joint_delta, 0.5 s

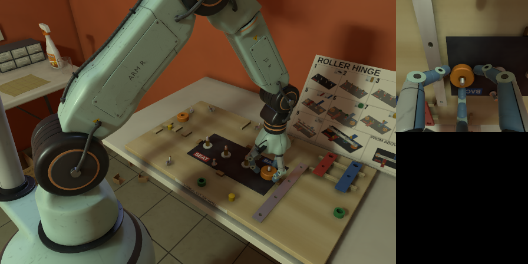R joints 22 35 106 5 32 -84, 435 -185 50, 0 -1 -100, 53 85 -1, 52, tips 0 -34 147, 29 17 146, -29 17 147. Torso joints 279. Base. Camera -188 -453 650, 62 54 -57, 64 -77 -4

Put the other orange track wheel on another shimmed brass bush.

R448450509487543556506t500498500i503502500m497502500 B500500500
